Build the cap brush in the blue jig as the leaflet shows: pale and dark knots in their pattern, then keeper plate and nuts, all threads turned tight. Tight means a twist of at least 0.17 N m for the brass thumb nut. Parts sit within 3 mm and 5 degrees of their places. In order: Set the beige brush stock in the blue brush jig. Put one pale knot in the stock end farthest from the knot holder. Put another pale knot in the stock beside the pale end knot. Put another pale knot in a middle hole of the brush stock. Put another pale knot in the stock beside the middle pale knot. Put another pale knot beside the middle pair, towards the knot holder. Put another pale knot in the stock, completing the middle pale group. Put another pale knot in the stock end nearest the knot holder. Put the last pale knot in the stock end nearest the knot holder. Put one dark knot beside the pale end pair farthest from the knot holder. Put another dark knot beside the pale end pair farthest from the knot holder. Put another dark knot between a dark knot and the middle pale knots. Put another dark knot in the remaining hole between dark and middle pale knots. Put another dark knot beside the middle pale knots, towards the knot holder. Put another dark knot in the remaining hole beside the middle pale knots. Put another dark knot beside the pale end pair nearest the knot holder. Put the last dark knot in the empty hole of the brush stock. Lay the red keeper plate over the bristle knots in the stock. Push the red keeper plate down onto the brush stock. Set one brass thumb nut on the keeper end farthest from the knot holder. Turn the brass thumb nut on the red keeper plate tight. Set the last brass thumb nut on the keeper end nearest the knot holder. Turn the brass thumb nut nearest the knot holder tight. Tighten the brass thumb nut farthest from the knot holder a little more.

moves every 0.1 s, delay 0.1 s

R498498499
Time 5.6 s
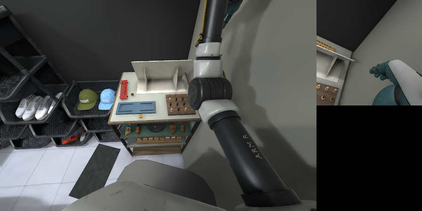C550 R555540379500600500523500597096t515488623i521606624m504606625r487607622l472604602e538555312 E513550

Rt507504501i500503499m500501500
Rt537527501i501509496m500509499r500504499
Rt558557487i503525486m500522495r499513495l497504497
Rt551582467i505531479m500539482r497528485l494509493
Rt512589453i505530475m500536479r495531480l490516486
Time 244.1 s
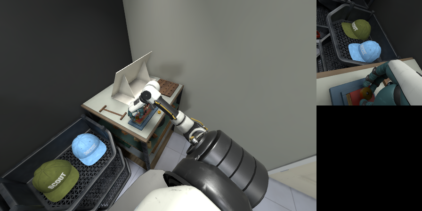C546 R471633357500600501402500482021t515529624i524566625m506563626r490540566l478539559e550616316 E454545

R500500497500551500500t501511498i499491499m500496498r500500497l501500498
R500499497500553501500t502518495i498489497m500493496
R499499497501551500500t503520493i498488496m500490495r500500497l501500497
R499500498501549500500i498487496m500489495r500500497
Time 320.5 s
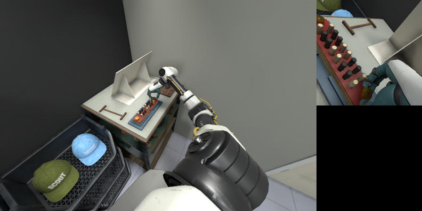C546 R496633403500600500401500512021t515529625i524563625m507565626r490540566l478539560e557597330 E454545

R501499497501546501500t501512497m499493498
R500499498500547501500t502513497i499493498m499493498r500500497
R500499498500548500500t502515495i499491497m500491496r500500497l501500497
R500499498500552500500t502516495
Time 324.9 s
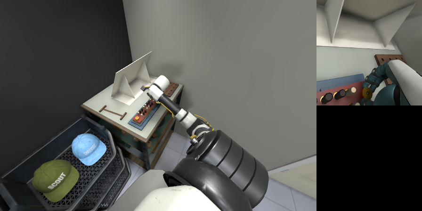C546 R496633403500600501469499595017t515531624i524563626m506563626r490541557l478541552e553611320 E454545

R501500498500468499500t500496500i500504500m500504500
R500500498500454500500
R501499499500450500500
R501498499500452500500m500501500
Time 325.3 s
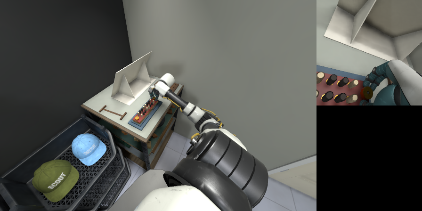C546 R496633403501600500426501567025t515527624i524567626m506567626r490540558l478540553e563601324 E454545

R500498499500453500500
R500498499499454501500i500501500r500500502l501500502
R499498498499459501500r500500503l501499502
R499498497500474501500i500500499r500500503l501498503
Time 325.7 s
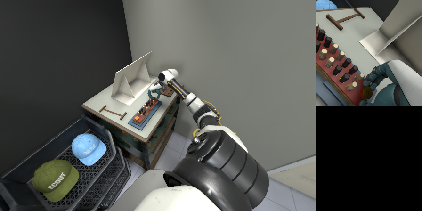C546 R496633404501600500402501518026t515527624i524568626m506567626r490540559l478540554e559597329 E454545

Ri500499500l501499503
Rr500500502l500500502
Rr500500502l500500502
Rt500501501i500497500m500497500r500500504l500500503
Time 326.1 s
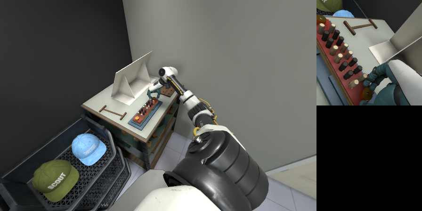C546 R496633403500600500400500503025t515527624i524567626m506567626r490540563l479539557e553596332 E454545

R501499498t500504501i500494500m500494500
Rt500505500i500494500
R502499498t500506500i500494500m500499500
R502499498500501500500t501504499i499497499m500497499
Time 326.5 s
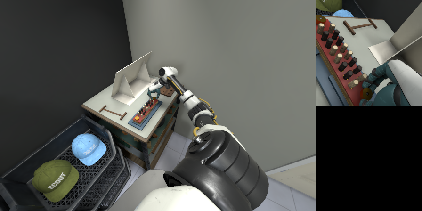C546 R496633403500600500400500503019t515530625i525563626m506564626r490540566l479539559e553596332 E454545

R502500498500514499500t501512497i498494498m500493497r500500499l500501499
R502500498501531499500t502520493i498489496m500488495r500500497l501500497
R502499498501543500500t502517494i498490497m500490496
R502499497501546501500t502518494i498489496m500490496r500500497l501501497
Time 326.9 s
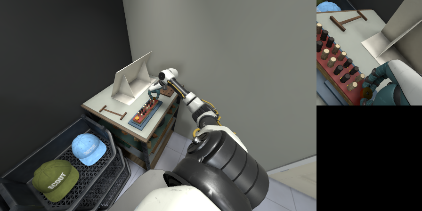C546 R496633403501600500407501536016t515532624i525562626m506563626r490540563l479539557e561597328 E454545

R501499498501547501500t502519493i497488496m499488495r500500497l501501497
R500499498501549500500t503521492i497487495m499487494
R500499498500553500500r500500497l500500498
R500499497500547500500t502519494i498488496m500489496r500500497l500500498
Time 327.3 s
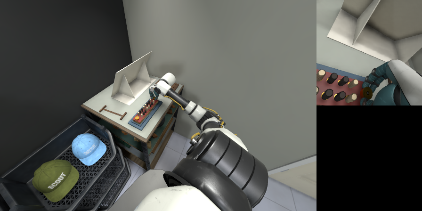C546 R496633403500600500449500586015t515533624i524562626m506563625r490540560l479540554e559606322 E454545

R501498498501527500500t502520493i498487496m500489495l500500498
R501498498501509499500t503521492m500488495r500501498l500501498
hold
hold
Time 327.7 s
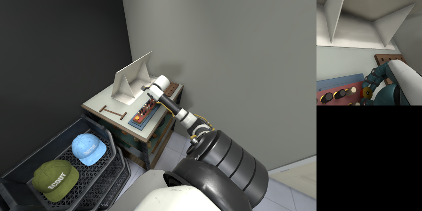C546 R496633403500600501471499596015t515533624i525562626m507563625r491541557l479540552e553612319 E454545

R500499498500496500500t502517494i497490496m499490496
R501499498500489500500t501506499i499496499m500496499
R501499498500472500500t500499500i500501500m500501500
R501499498500457499500t499497500i500503500m501503500
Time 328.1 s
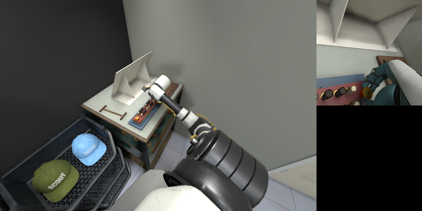C546 R496633403500600501456500590017t515532624i525563626m506564626r491541557l479541552e558608321 E454545

R501499498500450500500t499495500i500504500m500505500
R501499499500451500500
R500498499500452501500i500502500
R500498499500453500500m500500499
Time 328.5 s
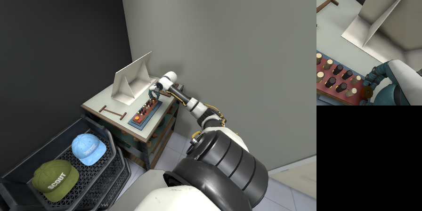C546 R497633403501600500410501544026t514527624i525567626m506569626r491541557l479541552e562598327 E454545

R500498498500456501500r500500502l500499501
R499498497500469501500i499500500m500499500r500500504l501498503
Rm500499500r500499503l500499505
Rr499501504
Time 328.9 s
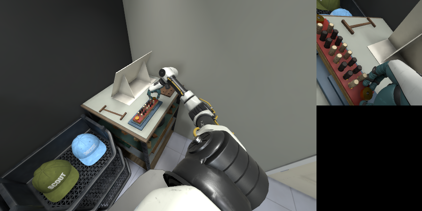C546 R496633403500600500400500503026t514527624i525568626m506568625r491540560l479539554e554596332 E454545

Rr499501504l500500502
Rr500500503l500500502
hold
Rt501505500i499493499m500495500r500499502l500500503
